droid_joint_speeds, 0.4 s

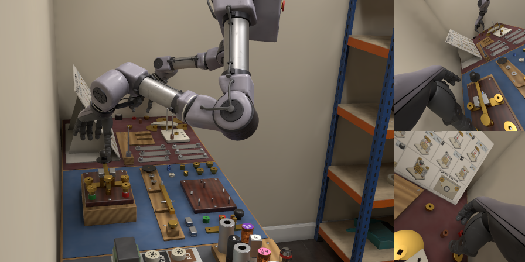R joints 4 33 71 55 -42 -34, 475 -500 62, 5 1 -100, 98 21 5, 46, tips 14 16 124, 23 77 125, 5 78 125, -11 40 66, -27 37 60. L joints -17 37 127 56 -68 -30, 369 289 210, 3 -4 -100, -64 77 -5, 96, tips 15 12 123, 26 -105 124, 5 -106 125, -16 -106 122, -40 -102 103. Torso joints 586. Base. Camera -83 1491 721, 14 -93 -34, -98 -17 5

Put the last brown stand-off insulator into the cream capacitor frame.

[0.10, -0.17, -0.32, 0.03, 0.15, -0.28, 0.79, 0.001, 0.037, 0.000, -0.003, -0.036, 0.000, 0.000, -0.035, 0.000, 0.000, 0.000, 0.000, 0.000, 0.000, 0.000, 0.00, 0.00, 0.00, 0.00, 0.00, 0.00, 0.00, 0.000, 0.000, 0.000, 0.000, 0.000, 0.000, 0.000, 0.000, 0.000, 0.000, 0.000, 0.000, 0.000, 0.000, 0.000, 0.000, 0.000, 0.000, 0.000]
